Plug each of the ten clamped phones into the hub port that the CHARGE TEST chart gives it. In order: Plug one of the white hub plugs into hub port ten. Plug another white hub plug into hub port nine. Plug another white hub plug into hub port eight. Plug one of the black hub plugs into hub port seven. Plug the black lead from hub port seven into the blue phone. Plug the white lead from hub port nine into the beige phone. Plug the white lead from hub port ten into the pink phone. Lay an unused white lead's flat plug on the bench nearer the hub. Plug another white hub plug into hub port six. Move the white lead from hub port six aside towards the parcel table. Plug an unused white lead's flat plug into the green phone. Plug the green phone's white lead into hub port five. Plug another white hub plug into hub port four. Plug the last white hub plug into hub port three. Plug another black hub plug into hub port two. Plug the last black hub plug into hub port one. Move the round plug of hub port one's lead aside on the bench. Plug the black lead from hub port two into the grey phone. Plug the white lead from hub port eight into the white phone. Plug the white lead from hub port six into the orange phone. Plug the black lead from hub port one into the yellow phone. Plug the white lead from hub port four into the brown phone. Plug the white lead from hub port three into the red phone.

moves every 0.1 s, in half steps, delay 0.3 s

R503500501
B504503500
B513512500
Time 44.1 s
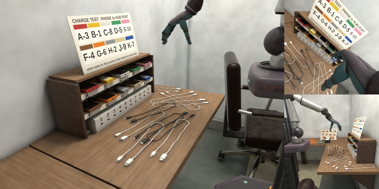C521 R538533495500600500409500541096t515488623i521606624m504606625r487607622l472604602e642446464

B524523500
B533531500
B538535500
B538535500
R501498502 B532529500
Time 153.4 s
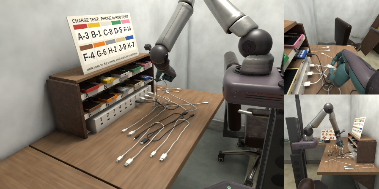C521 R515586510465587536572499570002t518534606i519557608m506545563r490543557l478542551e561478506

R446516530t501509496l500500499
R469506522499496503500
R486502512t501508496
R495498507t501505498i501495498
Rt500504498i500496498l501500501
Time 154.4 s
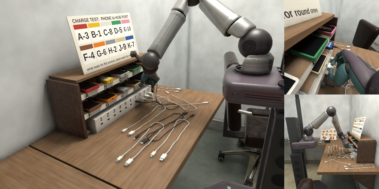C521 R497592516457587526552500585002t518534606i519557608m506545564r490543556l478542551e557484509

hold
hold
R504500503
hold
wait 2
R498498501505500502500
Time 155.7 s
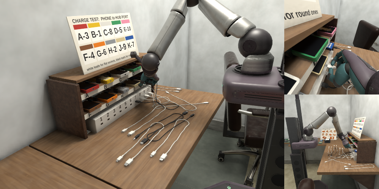C521 R496592517456585530552498585002t518534606i519557608m506545564r490543557l478542552e555485508

hold
hold
hold
Rt502507497i501494497m500500501l500499501
Rt502511495i502491495
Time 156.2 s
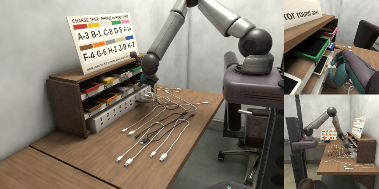C521 R496592518455584530552498585002t518534606i519557608m506545564r490543557l478542552e555485508

R500498500500502500500i502490495m500500499l500500499
R496498502500504500500r500500499l500501499
R495498503500506500500i500490494
R495498503500506500500t501512493i500489493
R495498503t502515492i501487492
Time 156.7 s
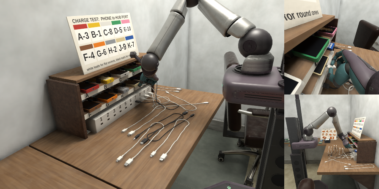C521 R495592518456585530553498585001t519534607i520557608m506545563r490543557l478541551e555485508

Rt502517491i503485491
Rt503519489i504483489
R496498502501500502500t504520488i502481487
Rt505522486i503479485
hold
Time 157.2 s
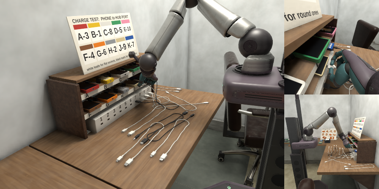C521 R495591518457585531556498583001t517535607i520557608m506545563r490543556l478542551e554486508

hold
R501498502t504520487i504481486r499501499
Rt504517490i503483489
R506498499t504515491i503485490
R511498496t503513493i502487492
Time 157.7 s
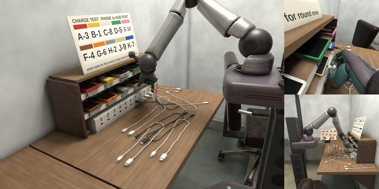C521 R495592518457584531556498583001t518535607i519557609m506545563r490543556l478542551e554486508

R511498496t502512493i502488492
Rt501508496i501492495m500501499
Rt500505497i497495496
hold
Ri499495497m500500501
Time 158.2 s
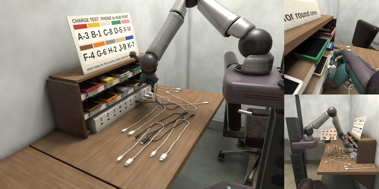C521 R496591518456584532556498583001t519534607i525556608m506545563r489543556l478542551e555485508

Ri500496498
R504500500r500499501
R528502489498508501500
R562504475496518502500m500499501
R587514493496536502500
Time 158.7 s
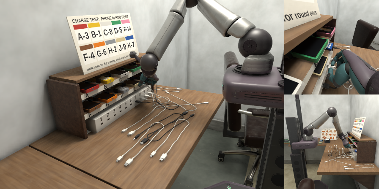C521 R496591517456584532556498583002t519534607i519556608m506545563r489543556l478542551e555485508

R595528532499554503500e510520526
R598542558500568500500
R602552561500576500500m500501499
R609552541500578500500
R616552521500580500500t501505498
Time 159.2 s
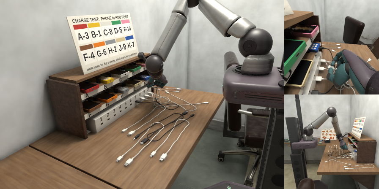C521 R513596520466584542578500563002t519534607i519557608m506544564r490542557l478542551e556487511

R623552508500580500500m500500501l501499501
R624552505500578500500
R621552518500574500500t500507497i501495497l501500500e543542554
R616552537500568500500i501494497m500500499r500501499
R597546556500552500500t500508496l500501499
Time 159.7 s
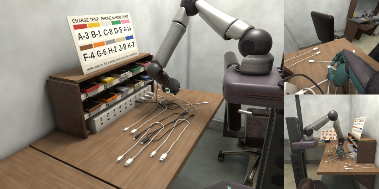C521 R542609527499584554600500502002t519534607i519557608m506545564r490542557l478541552e559496520

R571536568500534500500t500505498i501496498
R543522554
R522510531m500500501l500499501
R508502510500502500500r500499501
hold
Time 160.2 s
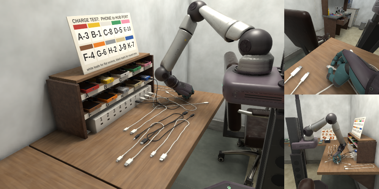C521 R559617538515584552596500472002t519534607i519557608m506545563r490543556l478542551e570503530

hold
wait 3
R498498496
hold
hold
hold
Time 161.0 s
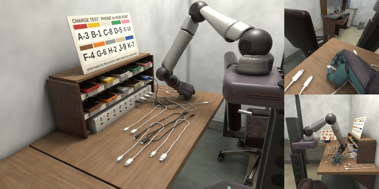C521 R560618539516584552596500471002t519534607i519557608m506545564r490542557l478541552e570503530

R502504499489500504500
R502506499479500507500t500503498i500497498
R503506501481500506500t500501499i500499499
Rt500499500i500501500
Rt500497500i500504500
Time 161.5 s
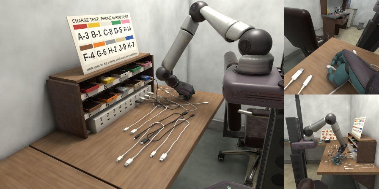C521 R560618539514587547596500471002t519534607i519557608m506545564r490542557l478541552e572502531

Rt500495502i500505501
Rt500496501
Rt499500500i499503500m500499503r500500502l500500502
hold
Rt499501499
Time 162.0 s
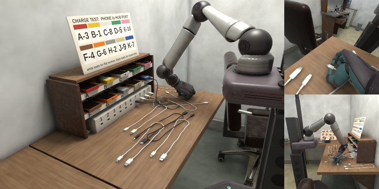C521 R560619538513589543596500471009t520530607i519561608m506545564r490542557l478541552e574503532

R500498496r500499501l501499501
R499498494
R499500494m500500501r500499501
R500502496m500500504r500500502l500500502
Rt499500500m500499505r500500502
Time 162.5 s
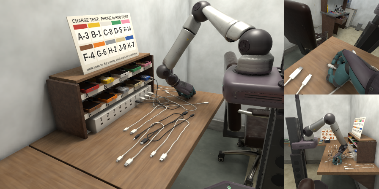C521 R559619538513589543596500471007t519531606i518563608m506544567r490541560l478540554e574502532

R501502497m500500505r500500502
Rt499505500i500495500m500500504r500499505l501499504
hold
hold
R502502499t499499500i500495500
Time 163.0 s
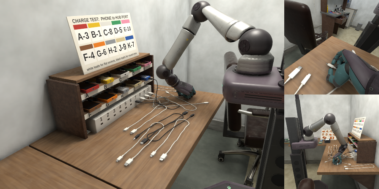C521 R559619538513589543596500471006t518532606i518562608m506544573r490541563l478540557e574503532

Rt499497500
Ri500495500
Ri501495500
hold
Rt500503499i500499499r500500499
